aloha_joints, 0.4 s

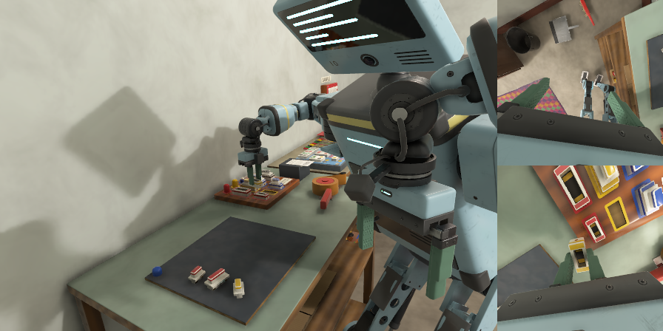R joints 111 116 -92 128 -92 84 -95, 248 -527 117, 0 0 -100, -95 -30 -1, 25. L joints 8 133 32 133 126 -69 55, 345 259 268, 0 0 -100, 0 -100 0, 110. Torso joints 419. Base. Camera 645 541 539, -32 -90 -30, -93 36 -9
[0.135, 2.315, 0.559, 2.323, 2.198, -1.201, 0.962, 1.00, 1.932, 2.021, -1.606, 2.239, -1.609, 1.457, -1.660, 0.23, 0.419, 0.000, 0.000, 0.000]

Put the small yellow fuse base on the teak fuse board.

[0.134, 2.316, 0.559, 2.322, 2.198, -1.202, 0.962, 1.00, 1.923, 2.241, -1.673, 2.152, -1.618, 1.392, -2.183, 0.00, 0.418, 0.000, 0.000, 0.000]
